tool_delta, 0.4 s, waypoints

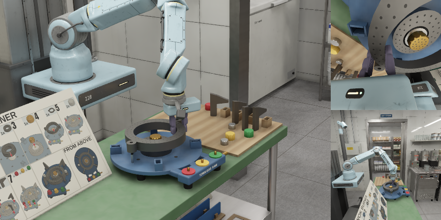R 3 657 1500, 0 100 0, -92 0 -40, 25. Base. Camera 746, -1 37 93, 100 4 0

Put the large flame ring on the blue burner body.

R498501506497501500475 B500500500
